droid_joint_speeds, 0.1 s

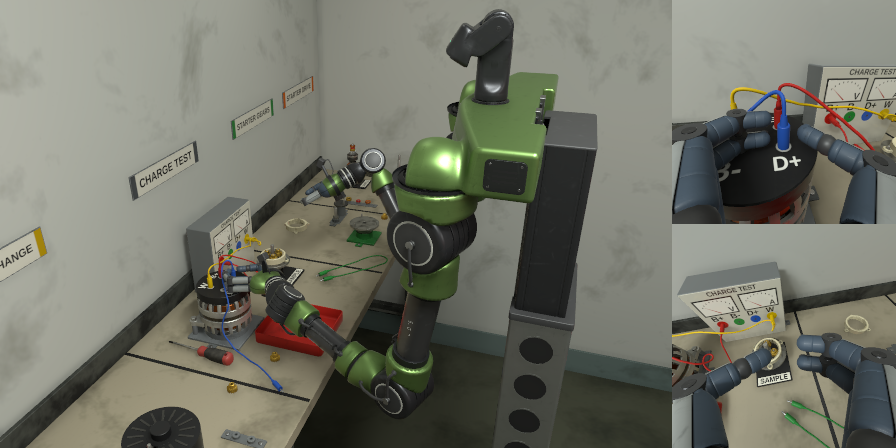R joints 27 9 132 57 -96 77, 581 -328 258, 83 -9 -54, -10 -99 0, 24, tips 0 -21 129, 12 21 131, -12 20 131. L joints -20 1 104 59 -35 32, 656 -15 170, 99 -16 -3, -16 -98 -8, 26, tips 0 22 129, 12 -21 130, -12 -21 130. Torso joints 619. Base. Camera -99 1115 964, 33 -83 -44, -93 -37 -2

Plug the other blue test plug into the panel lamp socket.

[-0.08, 0.00, 0.01, 0.02, -0.10, 0.14, 0.80, 0.000, 0.000, 0.000, 0.000, 0.000, 0.000, 0.000, 0.000, 0.000, -0.02, -0.09, 0.22, -0.18, -0.05, 0.21, 0.80, 0.000, 0.000, 0.000, 0.000, 0.000, 0.000, 0.000, 0.000, 0.000, 0.000, 0.000, 0.000, 0.00]
